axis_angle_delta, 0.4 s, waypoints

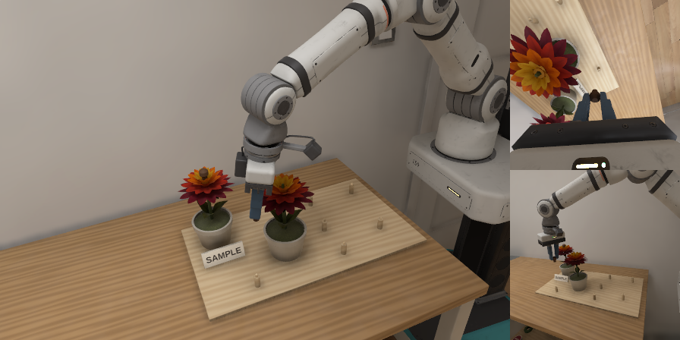R 713 186 1008, 16 -5 -99, 32 95 0, 19. Camera 833 745 1449, -19 -83 -53, -96 27 -8

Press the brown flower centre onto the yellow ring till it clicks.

position: -0.6 -0.4 1.5; rotation: 0.00 0.00 1.00 18.0; gripper: 0.0
